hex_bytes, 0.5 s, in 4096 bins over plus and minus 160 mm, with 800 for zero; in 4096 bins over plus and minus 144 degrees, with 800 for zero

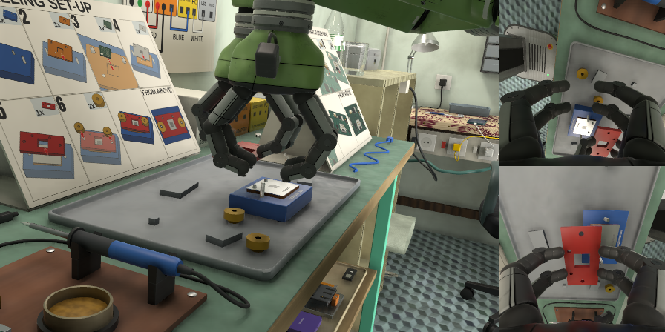R 7 147 662, -1 100 0, 93 1 -37, 45, tips 18 -31 131, 18 30 131, -18 30 131, -18 -30 130. L 30 137 514, -1 100 0, -98 -1 20, 31, tips 18 24 131, 18 -24 130, -18 -23 131, -18 23 131. Base. Camera 222, 2 24 97, 100 -8 0

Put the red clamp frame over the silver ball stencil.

80999B8548027FD81EC3780081A7F38007D47E68007D47E680081A7F37FE804802800800800C07800800800800800800800800800800800800800800800
